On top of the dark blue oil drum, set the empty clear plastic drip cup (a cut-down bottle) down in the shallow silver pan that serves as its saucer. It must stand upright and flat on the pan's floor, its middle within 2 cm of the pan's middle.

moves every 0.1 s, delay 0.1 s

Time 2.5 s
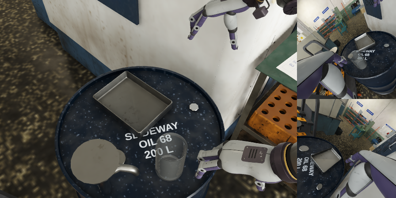C552 R546627405501600500410500544106t516488636i528615637m505616638r482616634 L544643311499600500590501456106t517512636i528385637m505384638r482384634

hold
R498502495500500503500
R494506487499499507500
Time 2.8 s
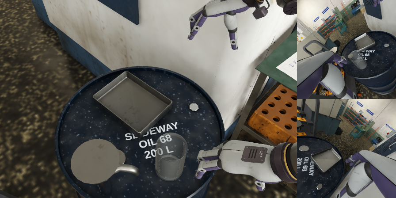C552 R546628405500600500410500544106t516488636i528615637m506616638r482616634 L544643311499600500590501456106t517512636i528385637m505384638r482384634

R491511478498498511500
R487514471496498514500
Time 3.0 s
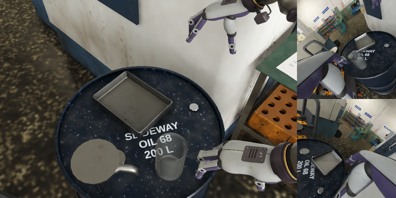C552 R544629401493600499410494543106t516488636i528615637m505616638r482616634 L544643311499600500590501456106t517512636i528385637m506384638r482384634

R486514468493498516500
R486515469490497515500
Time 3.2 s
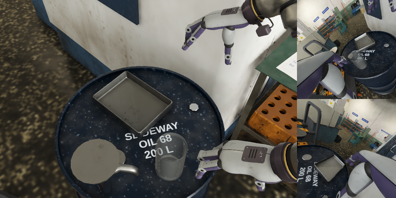C552 R541632396485599497410488542106t516488636i528615637m506616638r482616634 L544643311499600500590501456106t517512636i528385637m506384638r482384634

R487515470488496513500
R486515472487496511500
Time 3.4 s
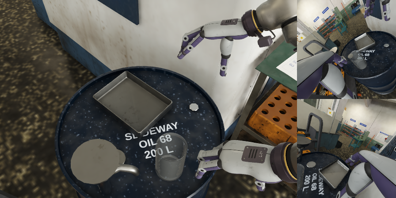C552 R536636387472595488411479541106t516488636i528615637m505616638r482616634 L544643311500600500590501456106t517512636i528385637m506384638r482384634

R487514473485496509500
R487514474484496508500
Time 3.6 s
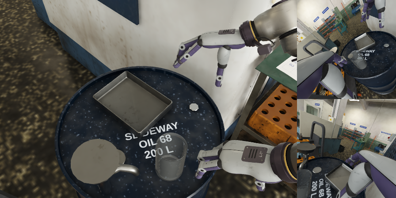C552 R533639381466591478412476541106t516488636i528615637m505616638r482616634 L544643311499600500590501456106t517512636i528385637m505384638r482384634

R487513476483496506500
R487514477483495504500
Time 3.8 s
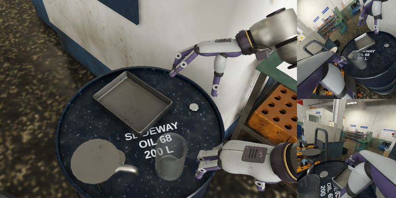C552 R530641375462586466412476541106t516488636i528615637m505616638r482616634 L544643311499600500590501456106t517512636i528385637m505384638r482384634

R487513479483495503500
R489513481483495501500
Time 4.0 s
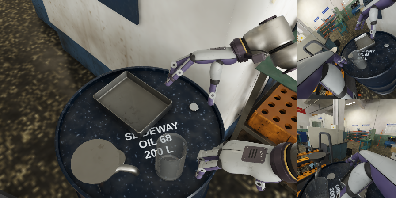C552 R527644369461580454411479540106t516488636i528615637m505616638r482616634 L544643311499600500590501456106t517512636i528385637m505384638r482384634

R489512481483495499500
R490513482483495498500
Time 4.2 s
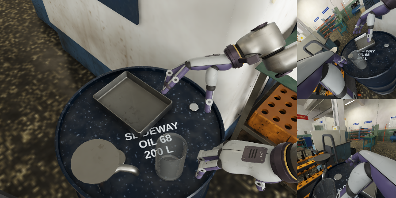C552 R525646365462573443409484539106t516488636i528615637m506616638r482616634 L544643311499600500590501456106t517512636i528385637m506384638r482384634

R489512483483494498500
R490512484484494498500
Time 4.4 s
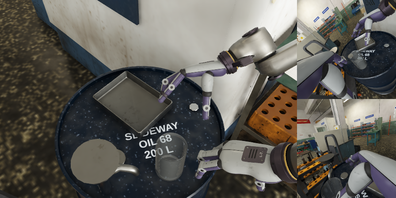C552 R522649360466565432408490537106t516488636i528615637m505616638r482616634 L544643311499600500590501456106t517512636i528385637m506384638r482384634

R492510486486495498500
R494507490490496498500
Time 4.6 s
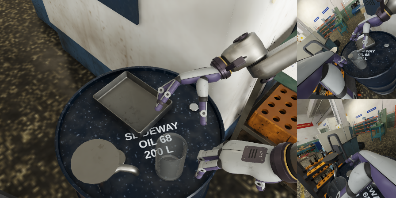C552 R521651357469559426406495535106t516488636i528615637m505616638r482616634 L544643311499600500590501456106t517512636i528385637m505384638r482384634

R496504495494498498500
hold
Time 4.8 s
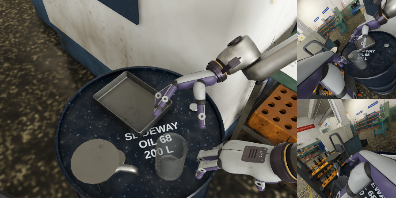C552 R519652354473553419405500531106t516488636i528615637m506616638r482616634 L544643311499600500590501456106t517512636i528385637m505384638r482384634

R500500500
hold
hold
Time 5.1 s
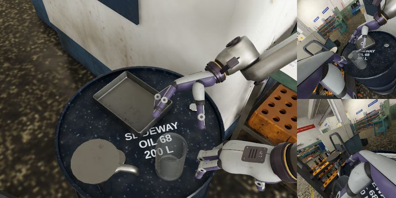C552 R519652354473552419405500531106t516488636i528615637m506616638r482616634 L544643311499600500590501456106t517512636i528385637m505384638r482384634

R499506499498500501500
R498515497495500502500
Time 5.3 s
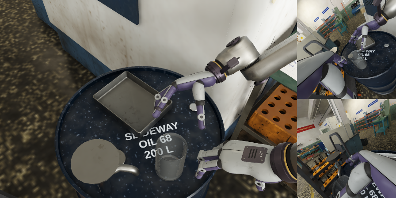C552 R519652354473551419405500532106t516488636i528615637m505616638r482616634 L544643311499600500590501456106t517512636i528385637m506384638r482384634

R496526494491500503500
R495533491488500504500
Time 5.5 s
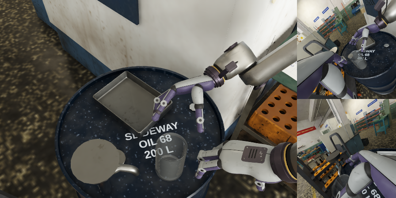C552 R518656353472547416405500531106t516488636i528615637m506616638r482616634 L544643311499600500590501456106t517512636i528385637m505384638r482384634

R495538488487500504500
R495538487488500504500
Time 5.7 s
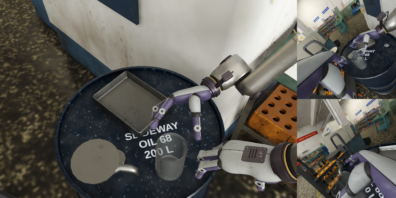C552 R517662351471540413405500531106t516488636i528615637m506616638r482616634 L544643311499600500590501456106t517512636i528385637m506384638r482384634

R495533486490500503500
R496526486
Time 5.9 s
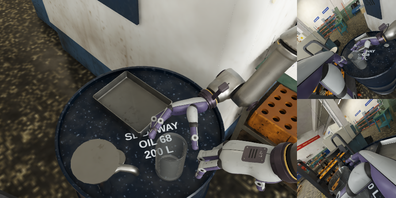C552 R516672347470529409405500531106t516488636i528615637m505616638r482616634 L544643311499600500590501456106t517512636i528385637m505384638r482384634

R497518488498500500500
R497512490
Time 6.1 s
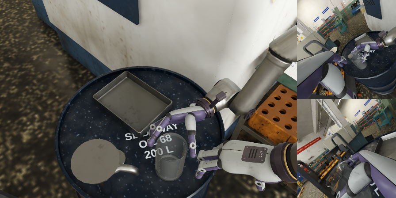C552 R515677344470526408405500531106t516488636i528615637m506616638r482616634 L544643311499600500590501456106t517512636i528385637m506384638r482384634

R498507494500500500500
hold
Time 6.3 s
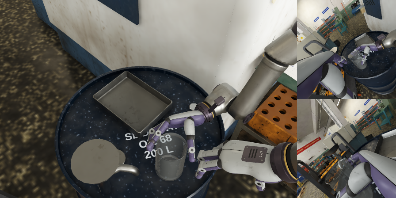C552 R515679342470525408405500531106t516488636i528615637m506616638r482616634 L544643311499600500590501456106t517512636i528385637m505384638r482384634

hold
hold
Rt500506501i499494501m500494500r501494500
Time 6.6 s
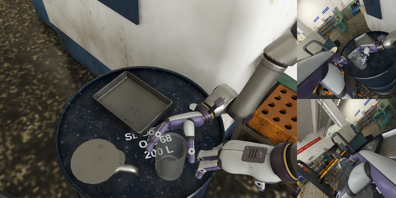C552 R514679342470526408405500531106t516488636i528615637m506616638r482616634 L544643311499600500590501456106t517512636i528385637m505384638r482384634

Rt500511501i499489501m500488500r501488500
Rt500511501i499487500m500488500r501488500
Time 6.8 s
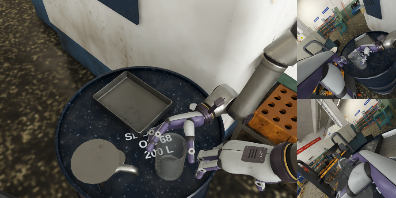C552 R514679342470526408405500531105t517491637i528611638m506613638r483613634 L544643311499600500590501456106t517512636i528385637m506384638r482384634

Rt500512500i499489500m500488500r501489500
Rt500511500i499490500m500489500r501489500
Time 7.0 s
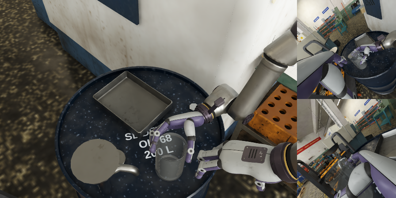C552 R514679342470526408405500531091t517498637i527604638m505606638r483606634 L544643311499600500590501456106t517512636i528385637m505384638r482384634

Rt500503500i500500501m500499500r500495500
Rt500508501i500498501m500501500r500499500
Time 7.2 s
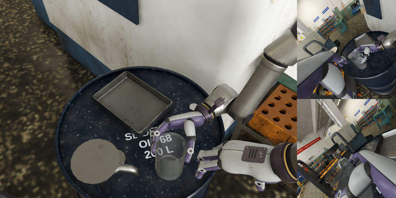C552 R514679342470526408405500531082t517501637i527599638m505599638r484599634 L544643311499600500590501456106t517512636i528385637m505384638r482384634

Rt500514501i500496500m500500499r500499500
R500496500i500494500m500498500r500499500
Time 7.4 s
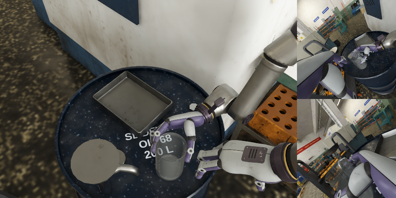C552 R514679342470526408405500531083t517501637i527601639m505601638r484600634 L544643311499600500590501456106t517512636i528385637m506384638r482384634

R500488500t500513500i500492500m500496500
R499479501t500513500m500495500
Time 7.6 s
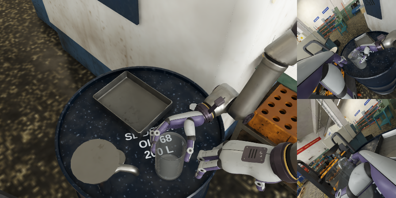C552 R514678342470526408405500531081t517503637i527600638m506601638r484601634 L544643311499600500590501456106t517512636i528385637m506384638r482384634

R498472504i500492500
R497472507m500496500
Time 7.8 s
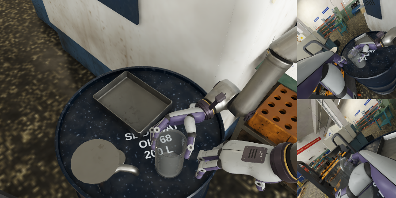C552 R514673342470526408405500531080t517503637i527600638m505600638r484601634 L544643311499600500590501456106t517512636i528385637m505384638r482384634

R496477508
R496486507
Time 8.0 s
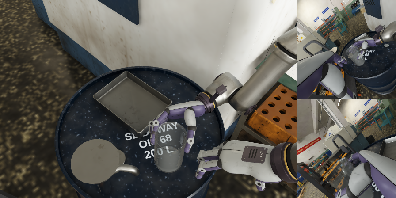C552 R514668344470526408405500531080t516503637i527599638m506600638r484600634 L544643311499600500590501456106t517512636i528385637m505384638r482384634

hold
hold
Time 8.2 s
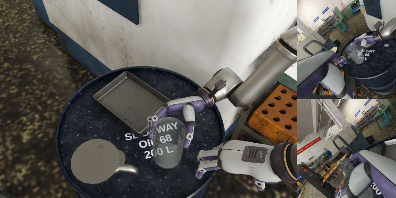C552 R513664345470526408405500531080t516503637i527599638m506600638r484600634 L544643311499600500590501456106t517512636i528385637m506384638r482384634

R500499501
R495497511500502500500
